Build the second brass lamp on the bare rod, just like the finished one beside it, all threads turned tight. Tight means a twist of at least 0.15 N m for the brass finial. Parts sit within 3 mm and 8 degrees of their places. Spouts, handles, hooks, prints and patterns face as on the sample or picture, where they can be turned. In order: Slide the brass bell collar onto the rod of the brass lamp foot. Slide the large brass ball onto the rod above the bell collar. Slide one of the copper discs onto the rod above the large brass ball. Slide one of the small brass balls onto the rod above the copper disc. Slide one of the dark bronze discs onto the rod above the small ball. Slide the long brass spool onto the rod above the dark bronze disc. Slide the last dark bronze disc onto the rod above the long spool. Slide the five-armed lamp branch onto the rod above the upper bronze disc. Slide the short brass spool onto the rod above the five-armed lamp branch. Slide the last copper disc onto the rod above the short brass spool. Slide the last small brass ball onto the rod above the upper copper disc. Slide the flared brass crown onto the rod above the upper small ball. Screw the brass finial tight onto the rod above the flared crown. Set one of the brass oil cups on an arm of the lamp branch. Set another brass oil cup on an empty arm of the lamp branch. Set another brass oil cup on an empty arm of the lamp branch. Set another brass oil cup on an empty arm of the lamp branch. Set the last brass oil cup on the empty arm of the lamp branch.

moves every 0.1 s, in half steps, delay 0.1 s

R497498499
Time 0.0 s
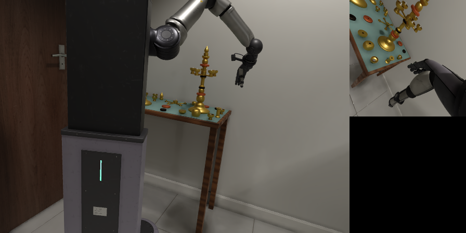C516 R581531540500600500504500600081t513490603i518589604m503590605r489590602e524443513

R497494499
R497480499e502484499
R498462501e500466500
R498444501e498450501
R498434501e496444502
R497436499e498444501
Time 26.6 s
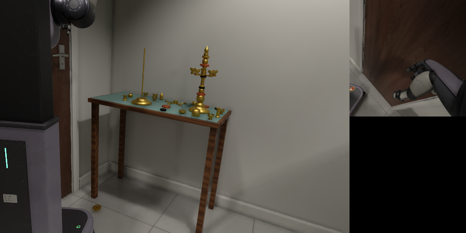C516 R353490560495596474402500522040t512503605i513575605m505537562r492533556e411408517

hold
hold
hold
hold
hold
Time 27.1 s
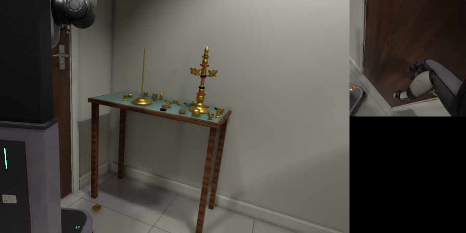C516 R354490561494596473402500521040t512503605i513575605m505537562r492533556e410408516

hold
hold
hold
E491498
E468494
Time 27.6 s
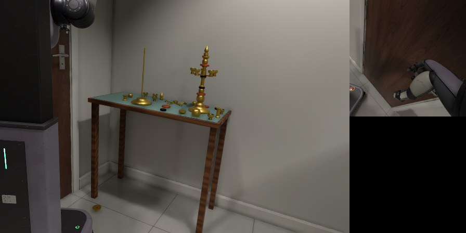C516 R353490560494596474402500521040t512503605i513575605m505537562r492533556e410408516

E436487
E403481
E377476
E361473
E358473
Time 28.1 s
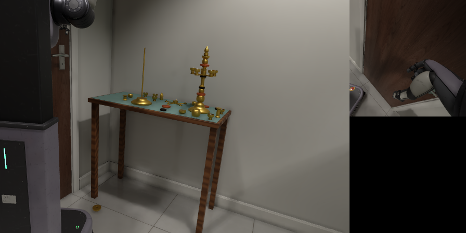C516 R353490560494596474402500521040t512503605i513575605m505537562r492533556e409408516

E369475
E391479
E424485
hold
hold
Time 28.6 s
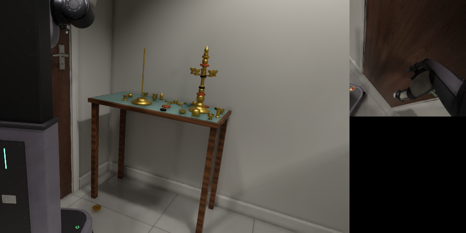C516 R353490560494596474402500521040t512503605i513575605m505537562r492533556e409408516

hold
hold
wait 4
R498504498
R498512498e500512500
R498520498e500522500
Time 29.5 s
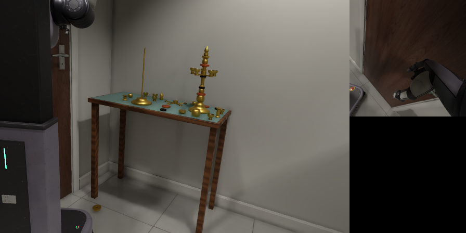C516 R353490560494596474402500521040t512503605i513575605m505537562r492533556e410408516

R498530500e500532498
R500536500e500540498
R500546500e500548498
R498554500e500554500
R498562498e500558502
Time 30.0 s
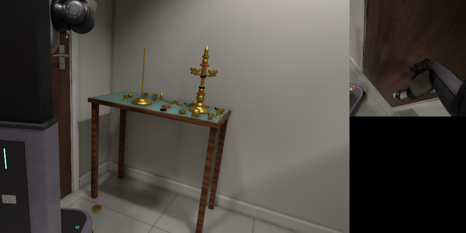C516 R353497560494596474402500521040t512503605i513575605m505537562r492533556e409414516

R498568498e499560506
R498566498e501560506
R498560498e500558502
R500558500e500558502
R500558500e500556500
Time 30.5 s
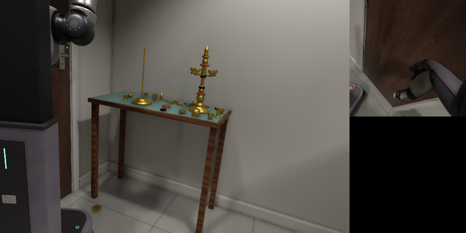C516 R353509560494596474402500521040t512503605i513575605m505537562r492533556e409426517

R500554500e500556500
R498554498e500556500
R498556498e500556500
R498554498e500556500
R498554498e500556500
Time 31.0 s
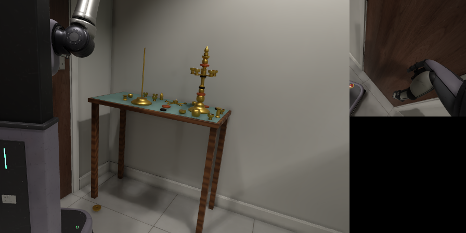C516 R353521560494596474402500521040t512503605i513575605m505537562r492533556e410437517

R498556500e500556500
R498554500e500556500
R500554500e500556500
R500554500e500554498
R500554498e500554498
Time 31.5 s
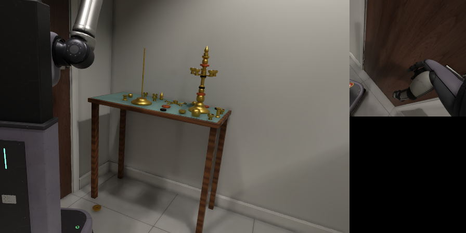C516 R353532560494596474402500521040t512503605i513575605m505537562r492533556e410449517

R498556498e500556500
R498556498e500556500
R498556500e500556500
R500554500e500556500
R500552500e500556498
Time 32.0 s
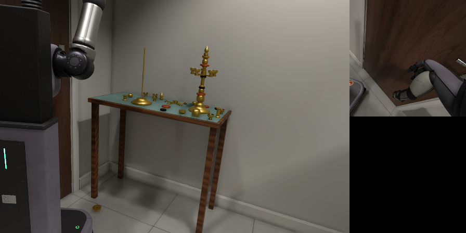C516 R353543560494596474402500521040t512503605i513575605m505537562r492533556e409460517

R498556498e500556500
R498554498e500556500
R498558498e500556502
R500556500e500556500
R500556500e500556500
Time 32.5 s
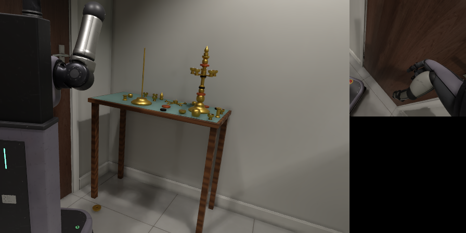C516 R353554560494596474402500521040t512503605i513575605m505537562r492533556e409471517

R500552500e500556498
R498556500e500556500
R498556498e500556500
R498556498e500556500
R498556498e500556500
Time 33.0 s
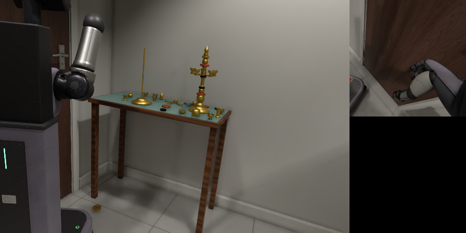C516 R353566560494596474402500521040t512503605i513575605m505537562r492533556e409482517

R500552500e500556498
R500554500e500556500
R500554500e500556500
R498554500e500556500
R498556498e500556500
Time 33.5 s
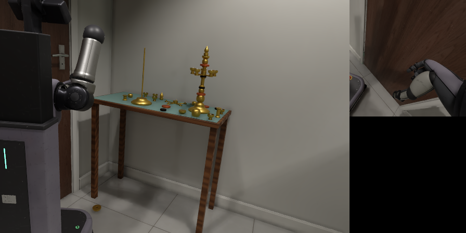C516 R353577560494596474402500521040t512503605i513575605m505537562r492533556e409493517

R498554498e500556498
R500548498e499554496
R500542500e501552492
R500532500e501542494
R498524500e500530498
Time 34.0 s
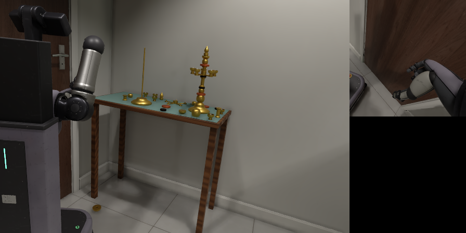C516 R353587560494596474402500521040t512503605i513575605m505537562r492533556e409504516

R498514500e500516500
hold
hold
hold
hold
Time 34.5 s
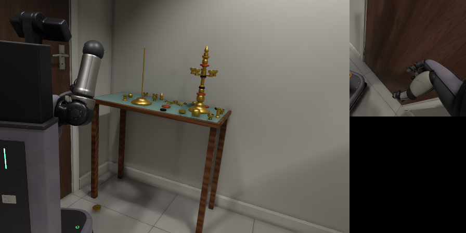C516 R353590560494596474402500521040t512503605i513575605m505537562r492533556e410508516

hold
R498502500500498502500
R496506503501496506500e502506510
R495512507502492510500e501510520
R492518514503490516500e503514530
R491524518506486521500e505520540
R490530522508486525500e506526548
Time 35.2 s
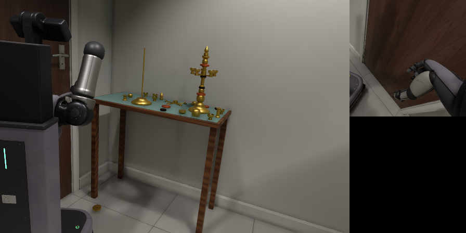C516 R352592561491596474402495518040t512503605i513575605m505537562r492533556e410509518

R491538528511484531500e508532556
R490546534516486534500e509540561
R491554542521488537500e510548567
R492562548527490538500e512554569
R497570553533494537500e513562573
